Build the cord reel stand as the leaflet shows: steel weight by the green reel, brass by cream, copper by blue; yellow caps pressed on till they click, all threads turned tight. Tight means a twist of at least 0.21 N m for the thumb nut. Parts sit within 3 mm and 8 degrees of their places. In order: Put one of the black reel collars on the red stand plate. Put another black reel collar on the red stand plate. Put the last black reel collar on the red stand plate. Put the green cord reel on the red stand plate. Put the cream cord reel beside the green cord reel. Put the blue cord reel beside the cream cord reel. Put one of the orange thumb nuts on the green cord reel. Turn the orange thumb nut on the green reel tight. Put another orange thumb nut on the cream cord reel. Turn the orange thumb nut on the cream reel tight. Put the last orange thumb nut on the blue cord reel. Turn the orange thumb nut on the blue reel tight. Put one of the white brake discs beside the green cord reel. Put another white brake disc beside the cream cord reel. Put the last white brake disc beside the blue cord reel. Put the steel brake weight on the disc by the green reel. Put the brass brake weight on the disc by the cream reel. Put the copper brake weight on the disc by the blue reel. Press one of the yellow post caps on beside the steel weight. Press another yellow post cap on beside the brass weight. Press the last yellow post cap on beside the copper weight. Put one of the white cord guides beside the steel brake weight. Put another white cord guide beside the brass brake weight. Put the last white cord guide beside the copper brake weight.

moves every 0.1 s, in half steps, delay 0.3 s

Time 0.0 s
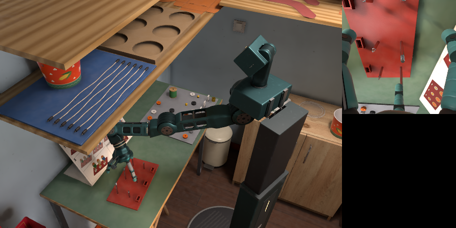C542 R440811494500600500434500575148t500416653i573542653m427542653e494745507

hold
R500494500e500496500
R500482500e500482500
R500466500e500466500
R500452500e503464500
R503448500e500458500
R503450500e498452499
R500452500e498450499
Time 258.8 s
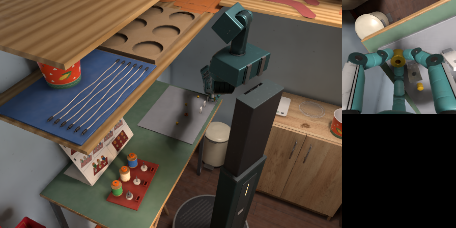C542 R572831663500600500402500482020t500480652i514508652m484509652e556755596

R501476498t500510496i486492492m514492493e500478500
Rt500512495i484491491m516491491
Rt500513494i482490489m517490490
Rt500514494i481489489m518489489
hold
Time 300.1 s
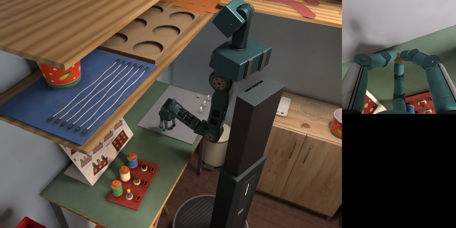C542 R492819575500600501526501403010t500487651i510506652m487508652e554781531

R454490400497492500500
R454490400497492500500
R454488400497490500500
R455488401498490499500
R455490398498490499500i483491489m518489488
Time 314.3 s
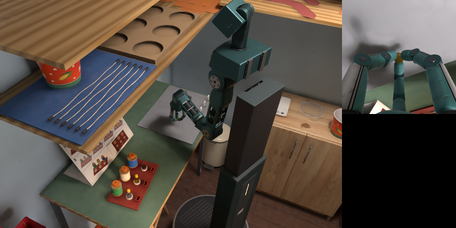C542 R507821598500600501513501401010t500487651i511506652m488507652e552781534

R447492403497488500500
R447492403497490500500
R445490401499490502500
R444490400499488502500
R446492400497488500500
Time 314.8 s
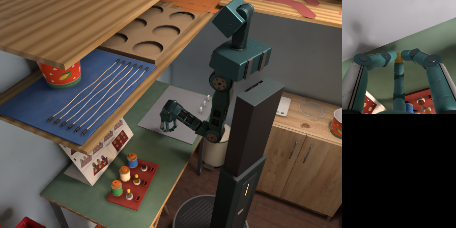C542 R493819571500600501522501403010t500487651i511506652m488507652e555781530

R446492400497490500500
R445492401497490500500
R444492400498488499500
R445492401498488499500
R447494403497490500500
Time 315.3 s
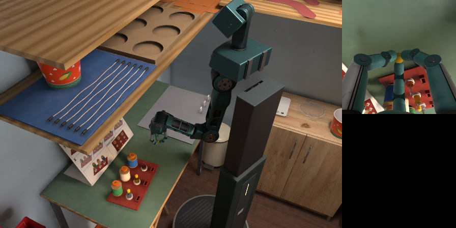C542 R479816545499600501532501405010t500487651i511506652m488507652e549781530

R453498412497490500500
R461500425499492502500
R471504445499494502500
R483506466498496499500m517489489
R492506484
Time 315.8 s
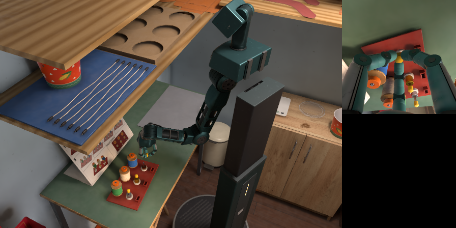C542 R466815520500600501541501409010t500487651i511506652m488507652e534778523

R496504495
R498502499499500502500
hold
hold
R500502500
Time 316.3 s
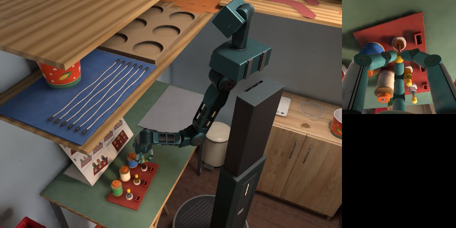C542 R462816513500600500543500410010t500487651i511506652m488507652e529776520

R501506498
R501510498m517489489
R500512500m517489489
R500512500m517489489
R500510500m517489489
Rm517489489
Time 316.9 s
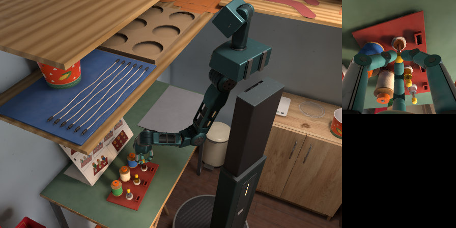C542 R462817513500600500543500410010t500487651i511506652m488507652e530776520

R500508500m517489489
Rm517489489
Rm517489489
R502506501i483491489m517489489
R502496501i483491489m517489489
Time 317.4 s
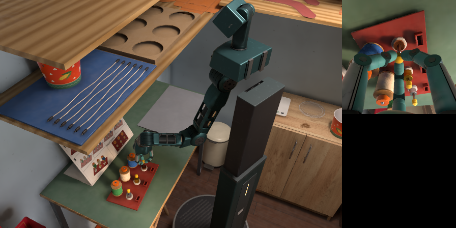C542 R462818513499600500543500410010t500487651i511506652m488507651e530776520

R502488501i483491489m517489489
R500488500i483491489m517489489
R500492500i483491489m517489489
R500494503i483491489m517489489
Ri483491489m517489489
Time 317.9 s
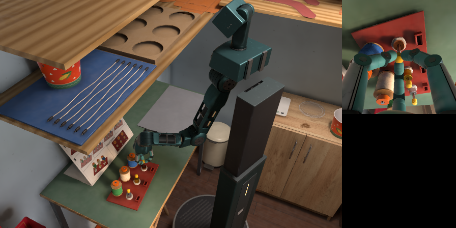C542 R462817513500600500543500410010t500487651i511506651m488507651e530776520

Ri483491489m517489489
R500500500i483491489m517489489
Ri483491489m517488489
Ri483491489m517488489
Ri483491489m517488489
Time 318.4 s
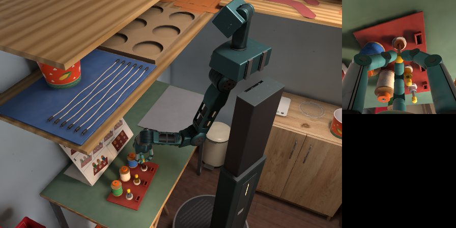C542 R462816513500600500543500410010t500487651i511506651m488507651e530776520

R500502500i483491489m517488489
R501506498i483491489m517488489
R501510498i483491489m517488489
R500512500i483491489m517488489
R500512500i483491489m517488489
R502512501i483491489m517488489
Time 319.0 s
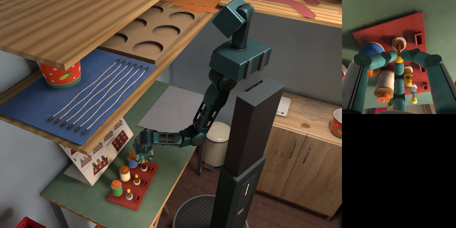C542 R462817513500600500543500410010t500487651i511506651m488507651e530776520

Ri483491489m517488489
R500502500i483491490m517488489
Ri483491490m517488489
Rm517488489
Ri483491489m517488489
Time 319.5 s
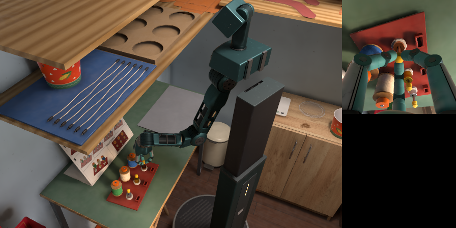C542 R462819513500600500543500410010t500487651i511506651m488507651e530776520

R500502500i483491489m517488489
R500510500i483491489m517488489
R500514500i483491489m517488489
R500516500i483491490m516488489
R500516500i483491490m516488489
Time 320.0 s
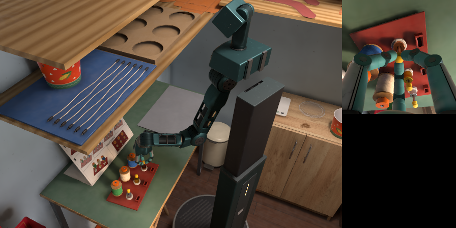C542 R462820513500600500543500410010t500487651i511506652m488507651e530776520

R500514500i483491490m516488489
Ri483491490m516488490
Rt499512494i483491490m516488490
Ri482491490m516489490
R501510498i482491490m516489490
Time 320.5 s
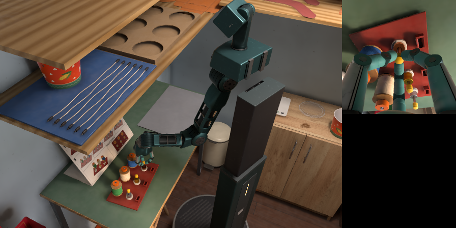C542 R462821513499600500543500410010t500487651i511507651m488507651e531776520

R501504498i482491490m516489490
R500498500i482491489m516489490
R500496500i482491490m516489490
R500494500i482491490m516488490
Ri482491490m516488490
Ri482491489m516488489
Ri482491489m517488489
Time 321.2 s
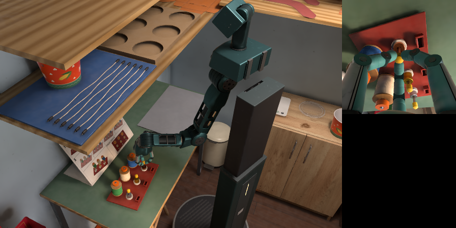C542 R462820513500600500543500410010t500487651i511507652m488507651e531776520

Rt499512494i482491489m517488489
R500498500t500507497i490495495m510493495
R500500500t500501500i499499500m501499500
Rt500499500i501500500m499500500
Rt500499499i501501499m499501499
R500502500t500498499i501501499m498501499
Rt500498500i502501500
Rt500497500i502501500m498501500
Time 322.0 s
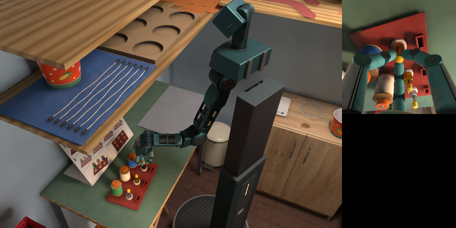C542 R462820513500600500543500410014t500485652i513507653m486508652e530776520

Rt500499500
Rt500499501i503502500
R503500500t500499501m498501501
Rt500498501
hold
hold
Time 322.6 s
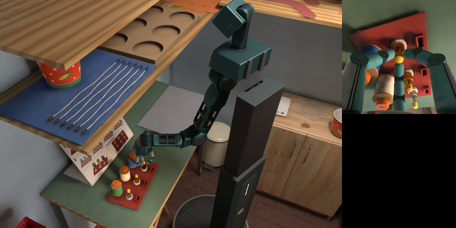C542 R462820513500600500543500410020t500482652i516509652m484509652e530776520

R502474504t500499500
R509448511t500499500
R530442534500506500500
R555456557500512500500
R571472573500516500500
R576486579501518498500
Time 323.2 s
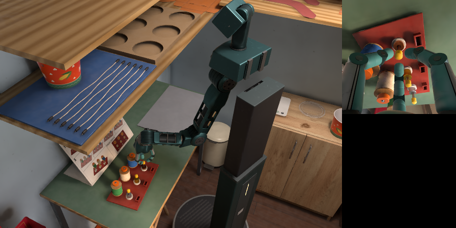C542 R463815514499600500543500410024t500480652i518510652m483510652e530776520

R576494579501522498500
R575500577501526498500
R575504577501530498500
R574506575501532498500
R569508572501534498500
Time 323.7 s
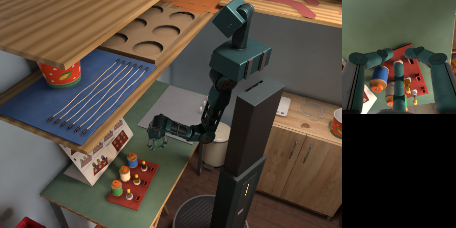C542 R481808532499600500529500404024t500479652i518510652m483510653e544780527

R562508567501536498500
R556508560501536498500
R549506555503536500500
R545506554503538500500
R542506555501538498500
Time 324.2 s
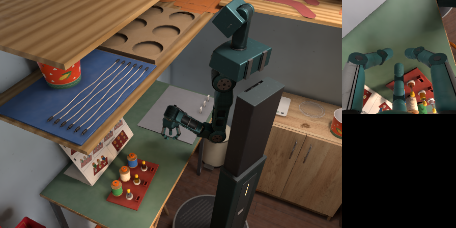C542 R500809552500600499499499400024t500479652i518510652m483510653e559781529

R537506554501536498500
R535506555501536498500
R535506555501536498500
R535506555501536498500
R533506556503536500500
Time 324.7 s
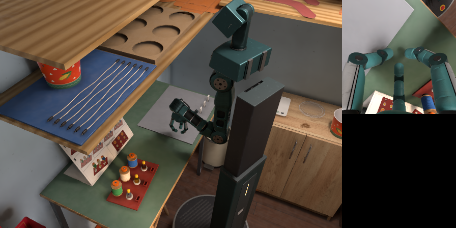C542 R512811566500600500465499406024t500479652i518510652m483510653e562781527

R534504559503538500500
R534504562501538498500
R533504563500536500500
R534506566501536498500
R534506569501536498500
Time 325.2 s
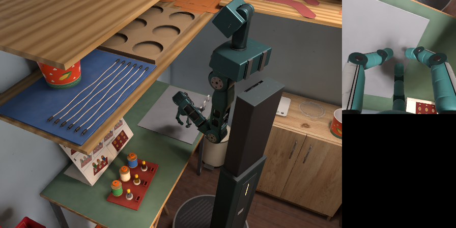C542 R522812582500600500436500423024t500479652i518510652m483510653e557781529

R536504570501536498500
R538504574503536500500
R540506578501536498500
R543508580501536498500
R545510582501534498500
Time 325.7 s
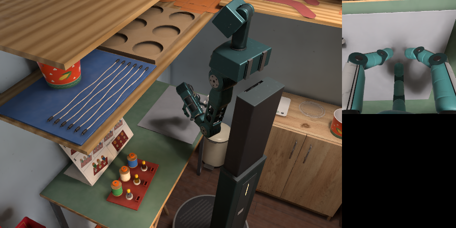C542 R531814599500600499414499449024t500479652i518510652m483510653e550780539

R543510580501534498500
R537510571500530500500
R532512558502522501500
R522512538503514500500
R512510521501508498500
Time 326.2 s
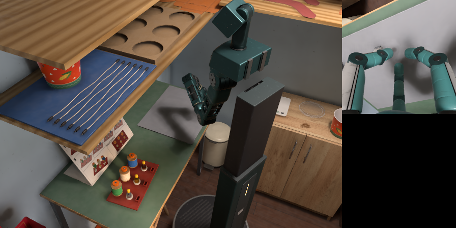C542 R542816621500600499402500480024t500479652i518510652m483510653e546776557

hold
hold
hold
R500500500
R500502500
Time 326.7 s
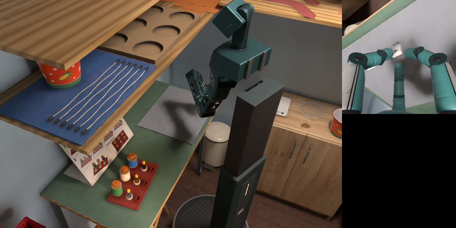C542 R548819630500600500400500492024t500479652i518510652m483510653e546772566

R500514500
R497526500
R497530500
R500528500
R501522498
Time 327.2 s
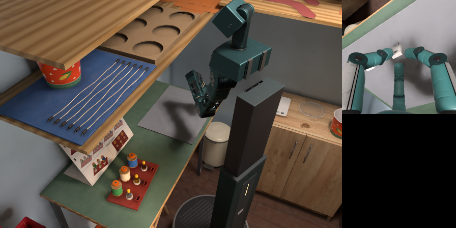C542 R548821630500600500400500492024t500479652i518510652m483510653e546772566

R500514500
R500508500
hold
hold
hold
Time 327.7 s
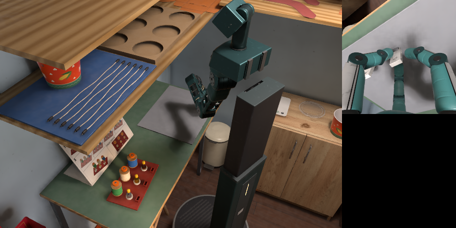C542 R547827630500600500400500492024t500479652i518510652m483510653e547772565

Rt500505500i496498500m504497500
hold
Rt500505500i496497500m505497500
Rt500505500i495497500m505497500
Rt500505500m505497500
Rt500505500i495497500m505497500
Rt500500499i495497500m501499500
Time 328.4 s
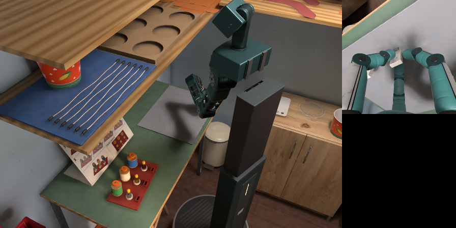C542 R547827630500600500400500492015t500484652i514508653m487508653e547773565

Rt500503498i496498497m505497497
Rt500508496i491495494m510494493
Rt500512494i488493491m515491490
Rm514492491
hold
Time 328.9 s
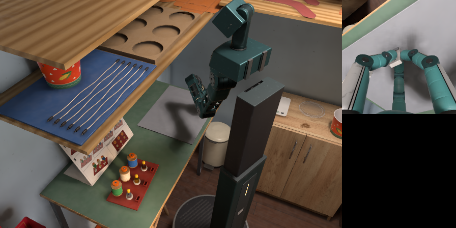C542 R547827630500600500400500492007t500487652i510506653m490506653e547773565

Rt500510495i489494494
hold
hold
R496482495500498500500
R492466487500494500500
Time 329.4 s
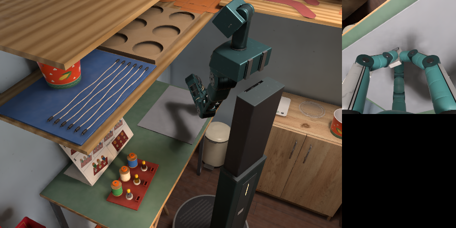C542 R547827630500600500400500492004t500489652i509505651m491505652e547773565

R481470464500480500500
R471482445500468500500
R465490433500464500500
R465492433500462500500
R465496433500462500500m513491492
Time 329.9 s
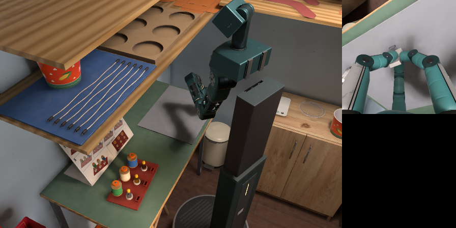C542 R545822627500600500401500485004t500489652i509505652m491505652e547774562

R465498435499464502500m513491491
R465498435499464502500m513491491
R465498435500462500500m513491491
R465500433500462500500m513491492
R465500433499462502500m512491492
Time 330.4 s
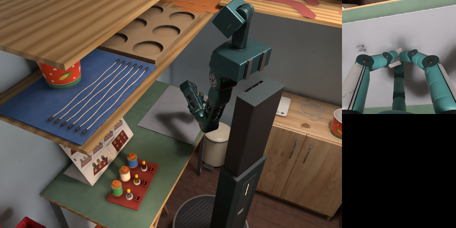C542 R536820609500600501412500453004t500489652i509505652m491505652e549779544

R464498434499464502500m512491492
R465498435499464502500m512491492
R465500435497462500500m512490492
R464500434497462500500m512490492
R464500434499464502500m512490492
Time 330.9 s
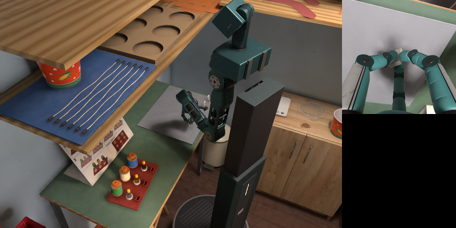C542 R526820591500600501433501425004t500489652i509505652m491505652e556781530

R465500433499464502500m512490492
R466498434499462502500m512490492
R465498435499462502500m512490492
R464500434499462502500m512490492
R464500434500464500500m512490492
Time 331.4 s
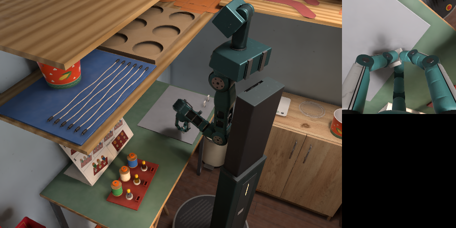C542 R517819574500600500463501407004t500489652i509505652m491505652e565780525

R464500434498464499500i490493494m512490492
R464498434497462500500i490493494m512490492
R464498434497462500500i490493494m512490492
R464500434499464502500i490493494m512489492
R465500433499464502500i490493494m512489492
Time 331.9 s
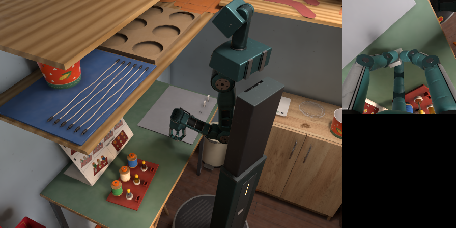C542 R507819556500600501497501400004t500489652i509505652m491505652e569780528

R465498433497462500500i490493494m512489492
R464498434497462500500i490493493m512489491
R464500434497462500500i490493493m512489491
R464498434499464502500i490493494m512489491
R465498435500464500500i492494495m511490492
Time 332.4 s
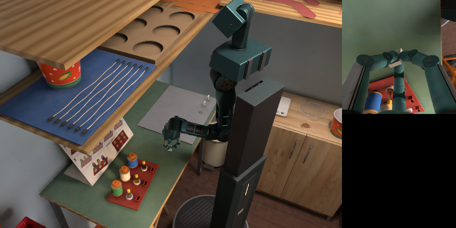C542 R498819538500600501532501405004t500489652i509505652m491505652e566780531

R464498434498462499500i491493494m512489491
R464500434497462500500t499508496i495496497m508491494
R464498434499464502500i495496497m508491494
R466498434499464502500i493495496m509490493
R466498434498462499500i495496497m508491494
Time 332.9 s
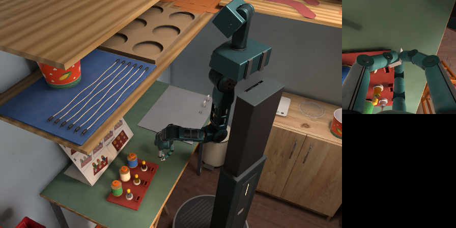C542 R488818520500600501562500422004t500489652i509505651m491505652e557781530

R465498435498462499500i494495496m509491493
R464498434499462502500t499509496i492494496m510490493
R464498434499464502500t499508496i494495496m509491493
R465500435499464502500t499509496i493494496m510490493
R466500434497462500500t499510495i491493495m511489492
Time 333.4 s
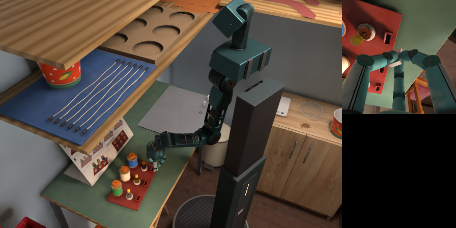C542 R479818503500600500585500448005t500489652i509505652m491505652e548780525

R465500433498462499500t499511494i491493494m512488491
R464498434500464500500t499511494i491493494m512488491
R465500435499464502500i491493494m512488491
R465502435499462502500t499510495i491493494m512488491
R467504439499466502500t499510495i491493494m512488491
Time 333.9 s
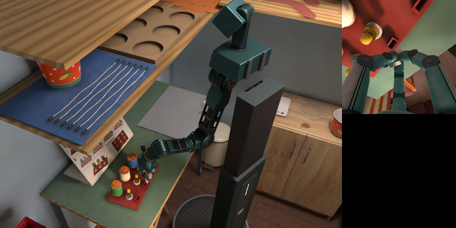C542 R469818485501600500598500480004t500489652i509505652m491505652e538778517

R471506447497470500500t499510495i491493494m512488491
R481508462497478500500t499510495i491493494m512488491
R489510477499488502500i491493494m512488491
Rt499509496i494495496m510489493
R498502499500498500500t499507496i496496497m508491494
